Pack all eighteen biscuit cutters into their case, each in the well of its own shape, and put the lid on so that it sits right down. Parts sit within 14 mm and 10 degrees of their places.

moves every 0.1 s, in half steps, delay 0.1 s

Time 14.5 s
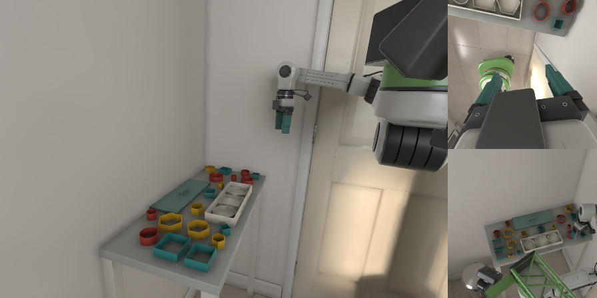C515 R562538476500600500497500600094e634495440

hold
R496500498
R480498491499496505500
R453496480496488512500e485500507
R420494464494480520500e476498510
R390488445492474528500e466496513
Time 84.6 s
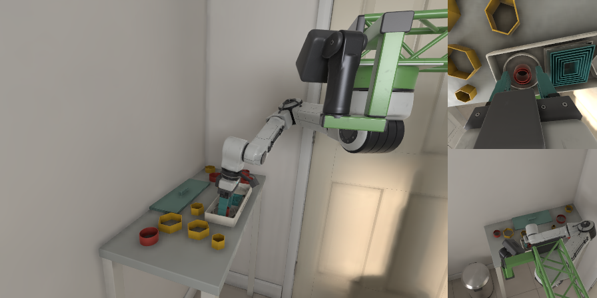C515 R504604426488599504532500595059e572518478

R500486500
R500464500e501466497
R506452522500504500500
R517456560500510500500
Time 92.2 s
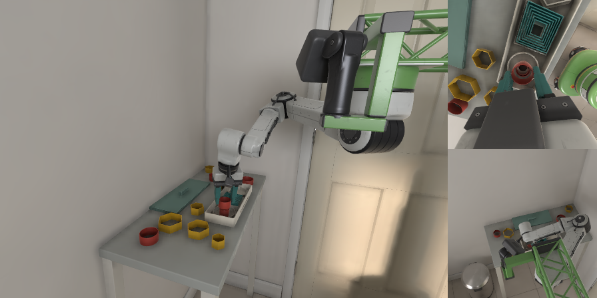C515 R504596426495598520598500520046e562512475

R502546499
R502538499
R500520500
hold
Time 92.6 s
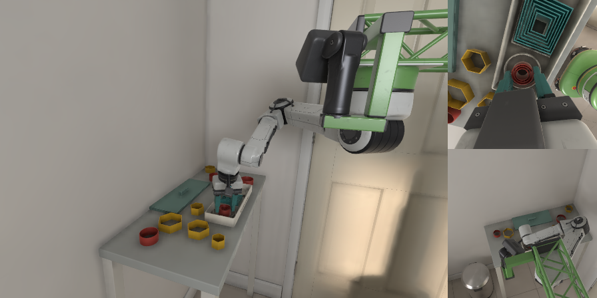C515 R504604426495598520598500521046e561518475

hold
R500500500500502500522
hold
R500500500500500500500
hold
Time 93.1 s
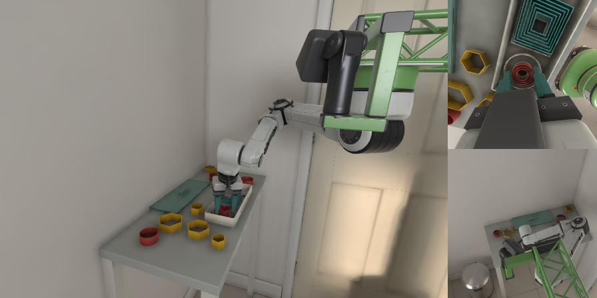C515 R504604426496598521598500520050e561519475

hold
hold
R500496500
R500476500e503478501
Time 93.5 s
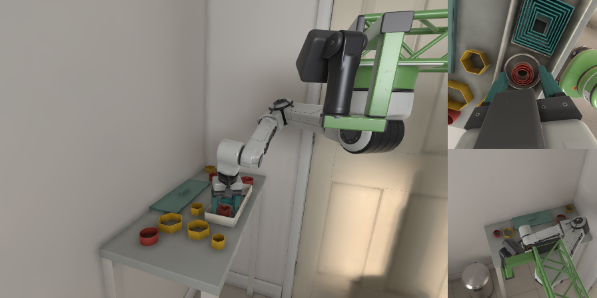C515 R504604426496598520598500520068e561519475

R495456496e499462498
R466456479497502499500e471472487
R433468459495502499500e440488473
R413482445492502498500e418502461
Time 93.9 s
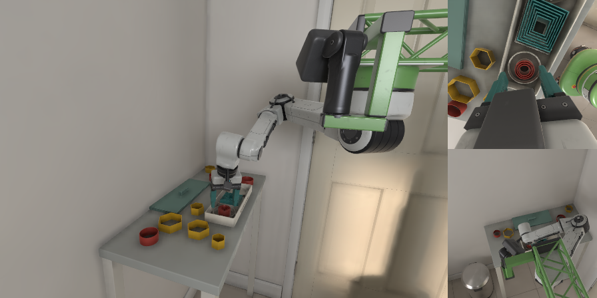C515 R500596423496598519598500519068e555513472

R410492440490504499500e419510458
R409498438490504499500
R408500441490504499500
R408498441491504501500
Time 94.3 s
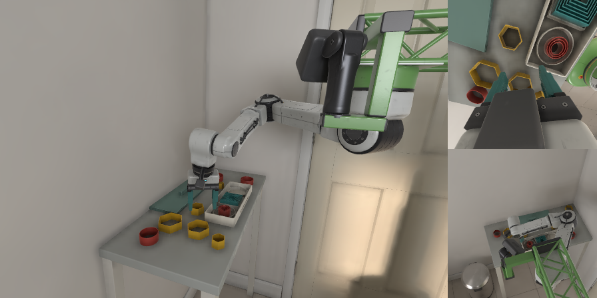C515 R483595412498599514599500517068e542515465

R409500443491504501500e429514440
R408500441492504498500
R411502442490504499500
R421506447491502501500
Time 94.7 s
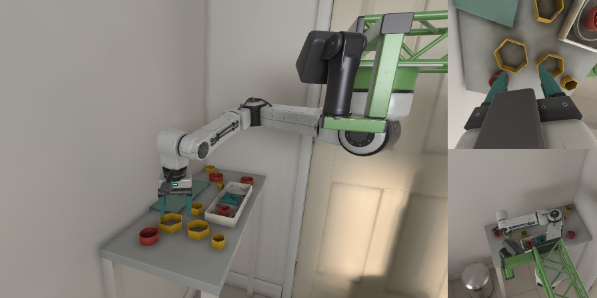C515 R464595400499600507599500514068e527519453

R435512458491502501500
R455518471493502500500
R475520485496502500500
R490516495498502501500
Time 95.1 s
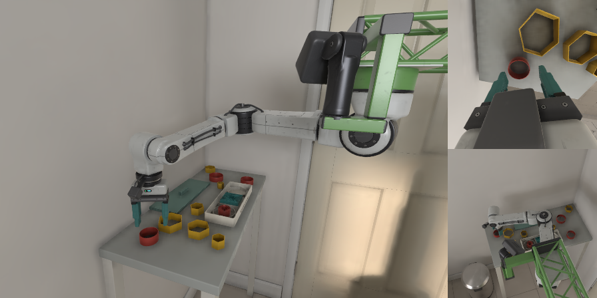C515 R450597391500600501599499512068e518524442

R497508499e499502498
Re500494500
R502500499
hold
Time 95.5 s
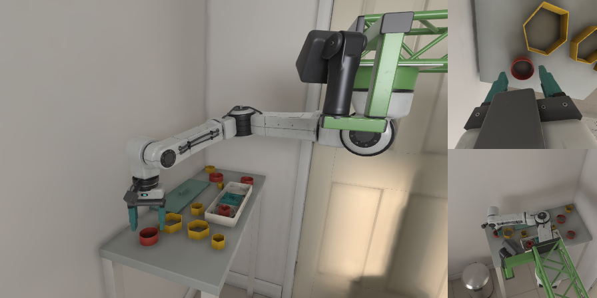C515 R449600390500600500599500511068e517525440

hold
hold
hold
R500516500
R500532500
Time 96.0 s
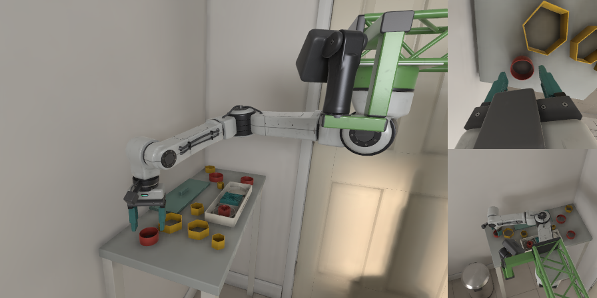C515 R449600390500600500599500511068e517526440

R500532500
R500518500
hold
hold
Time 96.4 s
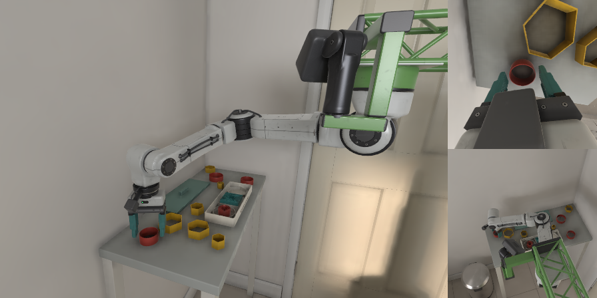C515 R449606390500600500599500511068e517529440

hold
R500500500500500500484
hold
hold
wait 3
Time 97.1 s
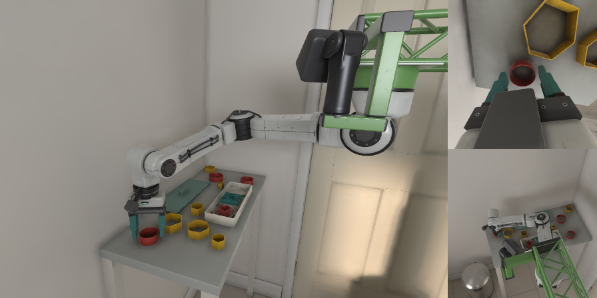C515 R449606390500600500599500511057e517529440

hold
hold
R500480500
R500446500e500468504
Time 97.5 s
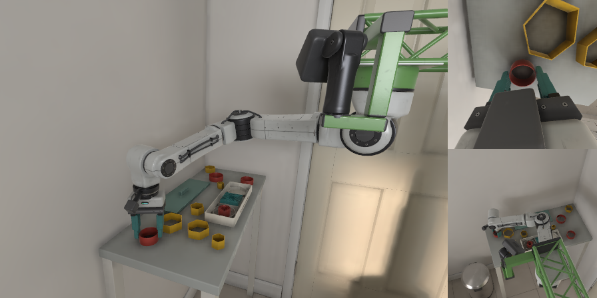C515 R449605390500600500599500511055e517529440

R516426511500498500500
R545428529500496500500
R572448545500494500500
R587474555500492500500e570472577
